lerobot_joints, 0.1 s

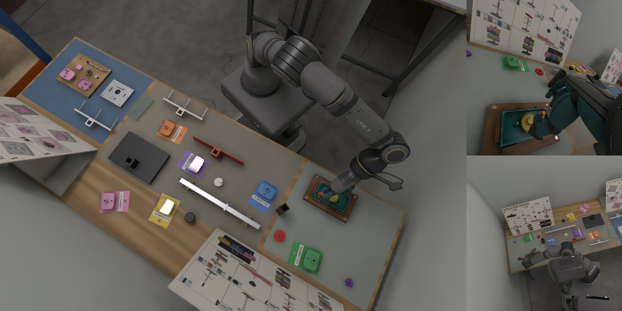R joints -55 43 47 89 -69 84 147, 193 462 872, 10 20 -97, 93 -38 2, 25, tips 14 14 91, 13 65 91, 5 37 62. Torso joints 471. Base. Camera 493 375 1640, -20 -26 -95, -75 66 -2
{"j1.pos": -54.7, "j2.pos": 42.7, "j3.pos": 46.6, "j4.pos": 89.5, "j5.pos": -69.3, "j6.pos": 83.9, "j7.pos": 146.9, "grip.pos": 30, "thumb_x.pos": 13.6, "thumb_y.pos": 13.8, "thumb_z.pos": 90.7, "index_x.pos": 13.2, "index_y.pos": 65.1, "index_z.pos": 91.4, "middle_x.pos": 5.3, "middle_y.pos": 36.7, "middle_z.pos": 62.2, "t1.pos": 470.7, "forward.pos": 0.0, "left.pos": 0.0, "turn_left.pos": 0.0}

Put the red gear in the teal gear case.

{"j1.pos": -54.4, "j2.pos": 41.2, "j3.pos": 47.3, "j4.pos": 88.8, "j5.pos": -68.3, "j6.pos": 84.9, "j7.pos": 145.4, "grip.pos": 24, "thumb_x.pos": 13.6, "thumb_y.pos": 18.8, "thumb_z.pos": 90.7, "index_x.pos": 13.2, "index_y.pos": 60.1, "index_z.pos": 91.4, "middle_x.pos": 5.2, "middle_y.pos": 36.8, "middle_z.pos": 61.8, "t1.pos": 470.8, "forward.pos": 0.1, "left.pos": -0.1, "turn_left.pos": 0.0}
